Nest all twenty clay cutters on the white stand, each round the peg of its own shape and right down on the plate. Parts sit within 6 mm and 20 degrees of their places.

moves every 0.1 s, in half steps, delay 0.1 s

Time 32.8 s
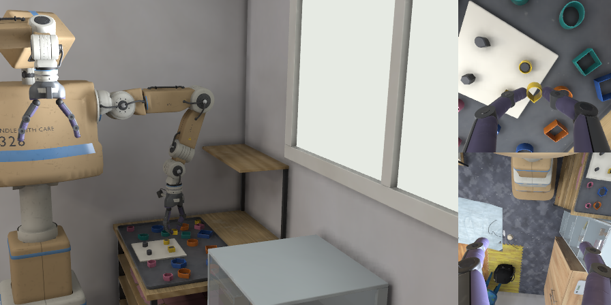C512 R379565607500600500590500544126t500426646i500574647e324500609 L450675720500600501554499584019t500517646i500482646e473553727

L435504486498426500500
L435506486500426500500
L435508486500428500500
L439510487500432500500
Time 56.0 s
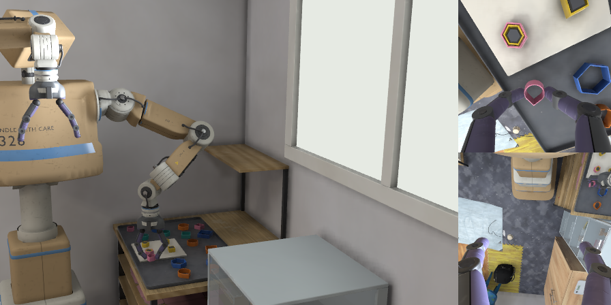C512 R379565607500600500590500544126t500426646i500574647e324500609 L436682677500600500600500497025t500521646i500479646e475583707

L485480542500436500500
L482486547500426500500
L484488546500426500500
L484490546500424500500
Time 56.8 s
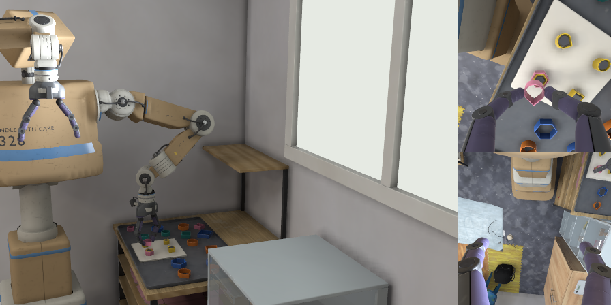C512 R379565607500600500590500544126t500426646i500574647e324500609 L430676695500600500556499583025t500521646i500479646e474574720

L484502546498426500500
L484506546498426500500
L487506544498428500500
L485508542498432500500
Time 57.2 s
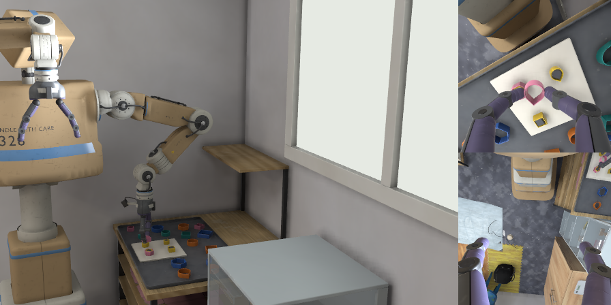C512 R379565607500600500590500544126t500426646i500574647e324500609 L427677705500600500502500600025t500521646i500479646e472572725

L486510538500438500500
L488512526500456500500
L492512517498472500500
L496506507
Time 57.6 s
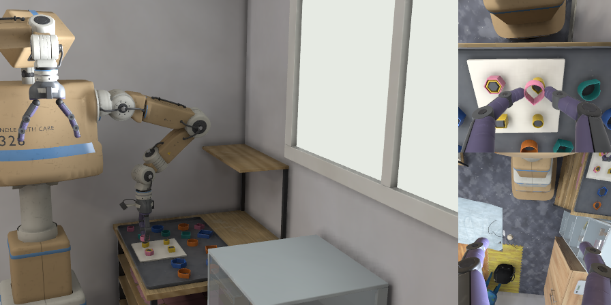C512 R379565607500600500590500544126t500426646i500574647e324500609 L425679713500600501458499591025t500521646i500479646e470574727

L497500504500498498500
hold
L496498499500500500500
hold
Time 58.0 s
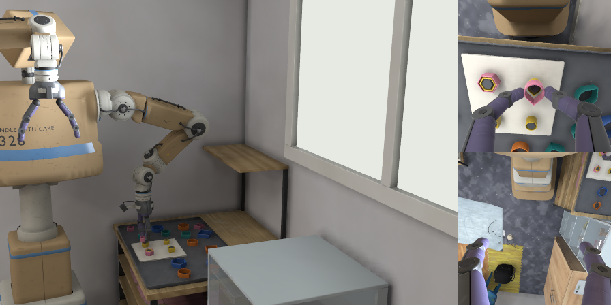C512 R379565607500600500590500544126t500426646i500574647e324500609 L425681714500600500453500588025t500521646i500479646e469576728

hold
hold
L499498504500504500500
L501500504500506500500
L501504504
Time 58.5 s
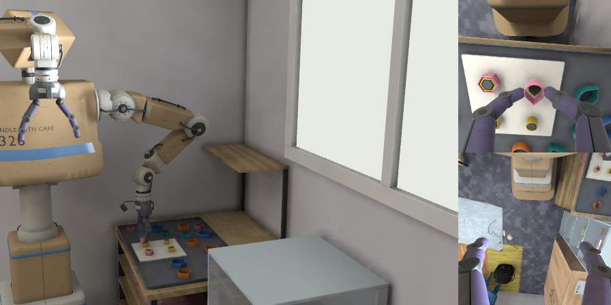C512 R379565607500600500590500544126t500426646i500574647e324500609 L425681714500600500454500589025t500521646i500479646e470576728

L498508502
L498510500
L498508500
L496508501
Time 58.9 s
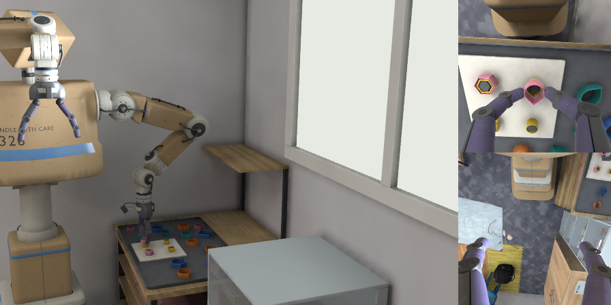C512 R379565607500600500590500544126t500426646i500574647e324500609 L425683714500600500456500590025t500521646i500479646e469576727

L498508502
L498508502
L498508502
L498504502
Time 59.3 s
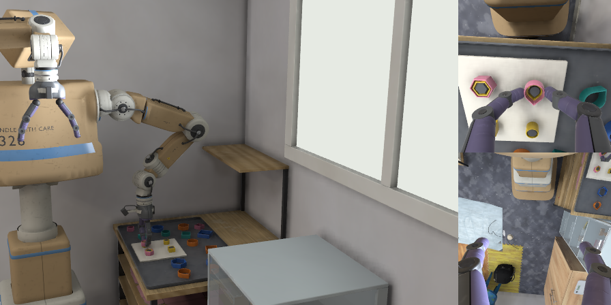C512 R379565607500600500590500544126t500426646i500574647e324500609 L425685714500600500456500590025t500521646i500479646e469578727

hold
L498498500500502500500
hold
hold
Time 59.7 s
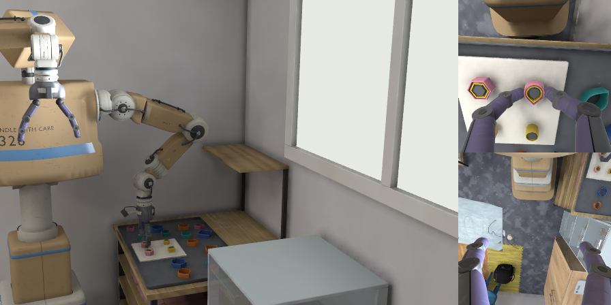C512 R379565607500600500590500544126t500426646i500574647e324500609 L425686714500600500456500590025t500521646i500479646e469579727

Lt500494498i500509497
L498498502500498500500t500498499i500503499
Lt500501500i500499500
L498496502t500503500i500497500
Lt500505500i500495500
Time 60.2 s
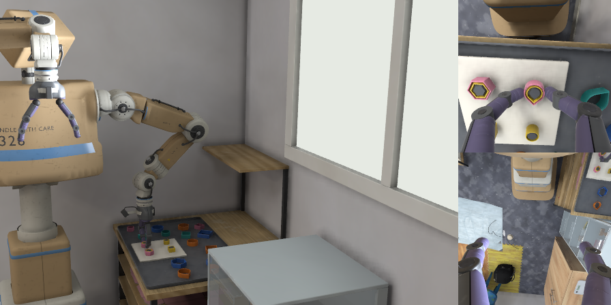C512 R379565607500600500590500544126t500426646i500574647e324500609 L425686714500600500456500590027t500522646i500478646e469579727

L496492501t500511500i500490500
L496478501t500508500i500492500
L497466504498502500500
L491460514498510500500
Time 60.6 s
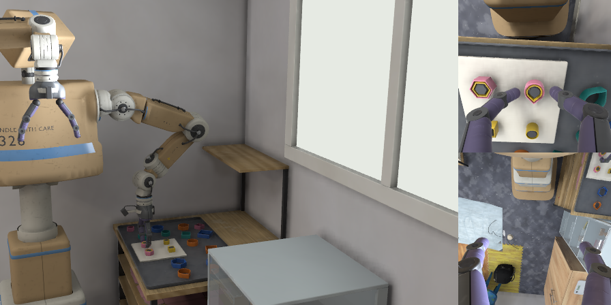C512 R379565607500600500590500544126t500426646i500574647e324500609 L425684714500600500456500590044t500531646i500470646e469577727

L481462531500520500500
L468470557500538500500
L458480583498554500500e474526525
L453486596498562498500
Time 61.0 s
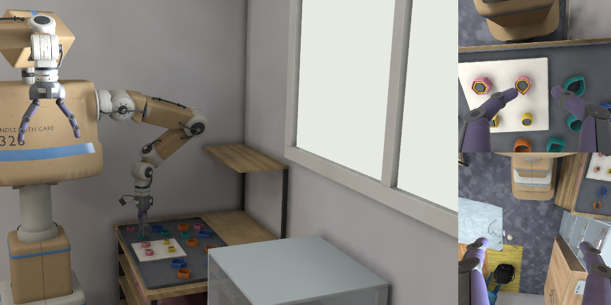C512 R379565607500600500590500544126t500426646i500574647e324500609 L421677721499600500471499596047t500532646i500468646e468575730

L453492596498562498500
L451500598500564498500
L449506596500564498500
L453512588500560498500
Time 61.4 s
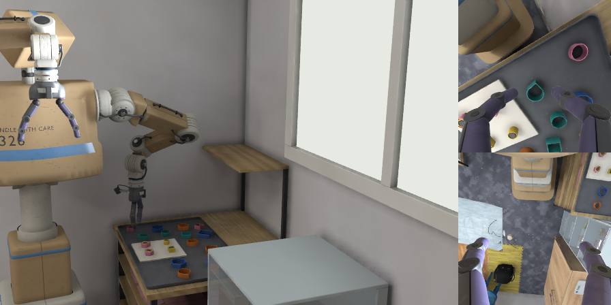C512 R379565607500600500590500544126t500426646i500574647e324500609 L412676742499600500516500599047t500532646i500468646e460582737

L459518577500550498500e450522532
L469526559500538500500
L480526535502522500500
L490516516502510498500
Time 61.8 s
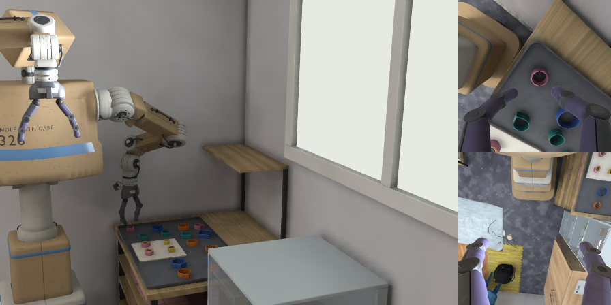C512 R379565607500600500590500544126t500426646i500574647e324500608 L404680758500600499552501585047t500532646i500468646e449588744

hold
hold
hold
hold
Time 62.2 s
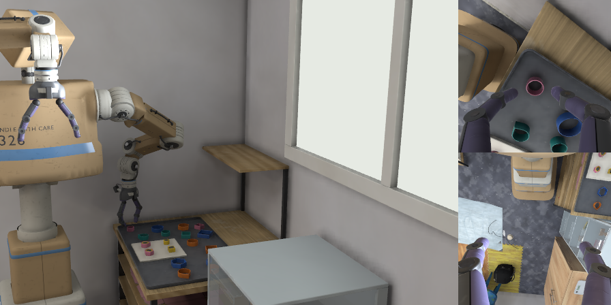C512 R379565607500600500590500544126t500426646i500574647e324500608 L402682760500600499556500583047t500532646i500468646e447590745

hold
hold
L498498498
hold
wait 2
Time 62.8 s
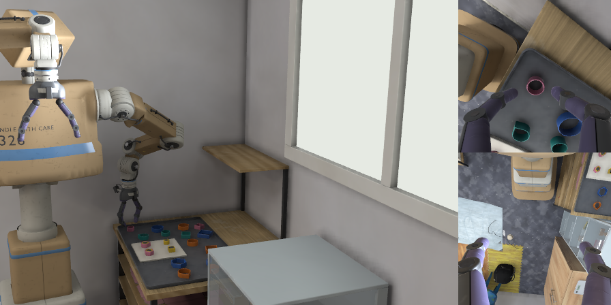C512 R379565607500600500590500544126t500426646i500574647e324500608 L403682760500600500556500583047t500532646i500468646e447590745

L500510502500502500500t500496500i500504500
L502524502
L500524500t500496500i500504500
L498518500t500496500i500504500
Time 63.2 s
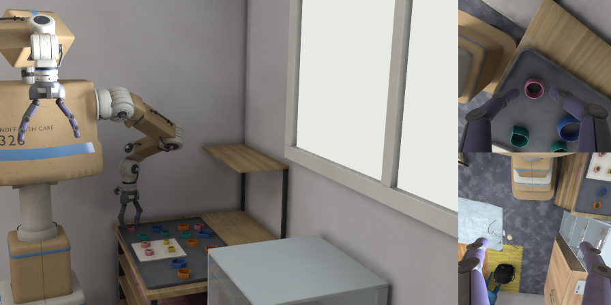C512 R379565607500600500590500544126t500426646i500574647e324500608 L403686760500600500557500582041t500529646i500471646e447591744

L498508500502500500500t500496500i500504500
Lt500496500i500504500
Lt500496500i500504500
L498498500t500496500i500504500
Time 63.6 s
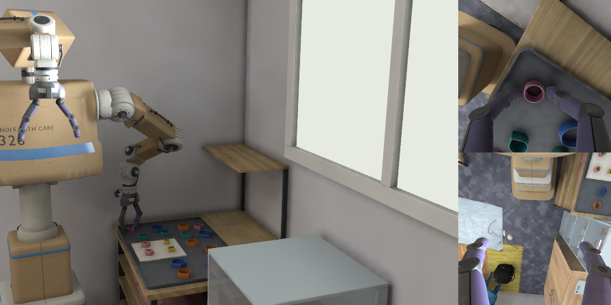C512 R379565607500600500590500544126t500426646i500574647e324500608 L403688760500600500557500583031t500523646i500476646e447592744

Lt500496500i500504500
L498494500t500501500i500504500
L498480500t500498499i500504499
L498462498t500495498i500508497
L508452491t500490497i500511496
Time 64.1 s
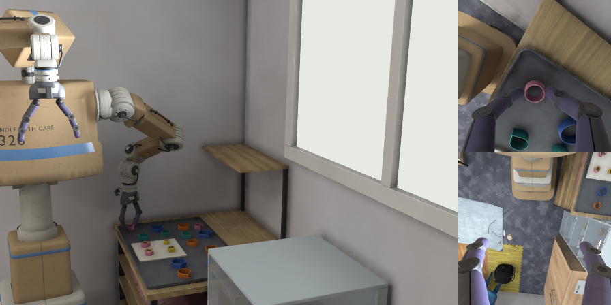C512 R379565607500600500590500544126t500426646i500574647e324500608 L403685760500600501556500583028t500523646i500479646e447591744

L521454480
L539466461i500511497
L557476443
L567484436
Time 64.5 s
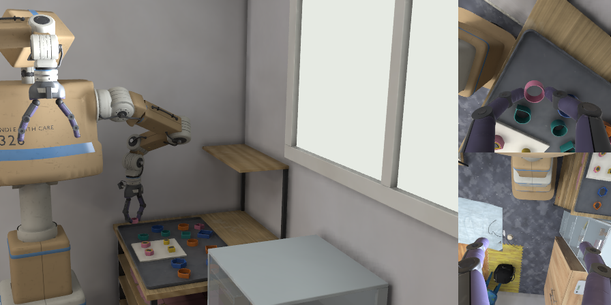C512 R379565607500600500590500544126t500426646i500574647e324500609 L410677754500600501557499582026t500521645i500479646e454584742

L569488433
L567494434
L565496436
L567500436
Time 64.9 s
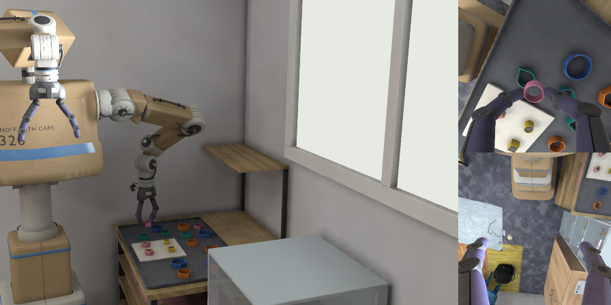C512 R379565607500600500590500544126t500426646i500574647e324500608 L425676739500600501557499582026t500521645i500479646e466573734

L565506436
L561510441
L554512448
L540514464
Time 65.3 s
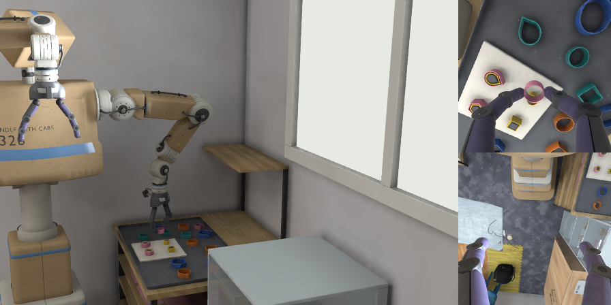C512 R379565607500600500590500544126t500426646i500574647e324500608 L439678726500600500557500582026t500521645i500479646e472562728

L523516478
L510510490
hold
hold
